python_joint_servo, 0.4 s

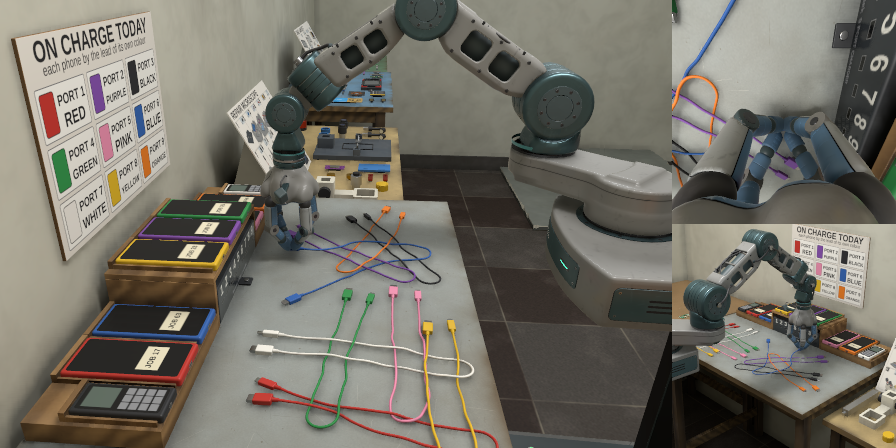R joints 42 -43 49 85 0 46 44, 636 -104 33, 0 0 -100, 74 -68 0, 6, tips 0 -11 155, 10 0 158, 0 14 156, -16 0 157. Torso joints 592. Base. Camera 433 862 530, 11 -90 -42, -99 -12 0
arm.servo_j([0.740, -0.757, 0.856, 1.485, -0.003, 0.797, 0.764])
arm.gripper.move(0.006)
arm.move_thumb(0.000, -0.011, 0.155)
arm.move_index(0.010, 0.000, 0.158)
arm.move_middle(0.000, 0.014, 0.156)
arm.move_ring(-0.016, 0.000, 0.157)
torso.move(0.592)
base.move(0.000, 0.000, 0.000)

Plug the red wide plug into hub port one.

arm.servo_j([0.736, -0.760, 0.875, 1.489, 0.009, 0.774, 0.763])
arm.gripper.move(0.000)
arm.move_thumb(0.000, -0.006, 0.151)
arm.move_index(-0.004, 0.000, 0.145)
arm.move_middle(0.000, 0.000, 0.146)
arm.move_ring(0.000, 0.000, 0.146)
